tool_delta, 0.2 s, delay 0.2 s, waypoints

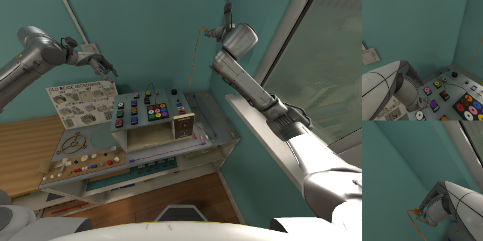R 127 148 641, -62 27 74, 75 -9 66, 1, tips 17 38 134, 18 62 136, 7 48 68, -11 46 61. L -323 297 533, 49 87 0, 0 0 -100, 22, tips 14 -24 134, 16 -77 136, 7 -47 80, -11 -44 71. Base. Head 0 49. Camera 1483, 0 75 66, 100 0 0

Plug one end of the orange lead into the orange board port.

R500500500500500500499t502508498i501492498m500500500r500500500 L500500500500500500501t499501500i500500500m500500501r500500500 B500500500 E499500
